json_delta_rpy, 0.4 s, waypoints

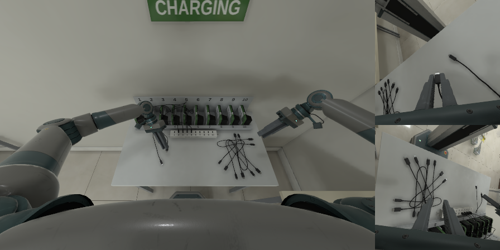R 457 -399 221, -15 55 -82, 0 83 56, 28. L 443 134 97, -52 -35 -78, 21 83 -51, 15. Base. Head 0 56. Camera 127 -2 804, 56 0 -83, 0 -100 0

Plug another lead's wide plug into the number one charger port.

{"right": {"position": {"x": 0.0, "y": 0.0, "z": -0.2}}, "left": {"position": {"x": 50.6, "y": -13.0, "z": 15.1}, "rotation": {"roll": -17.2, "pitch": -23.5, "yaw": -12.8}, "grip": 0.06}}
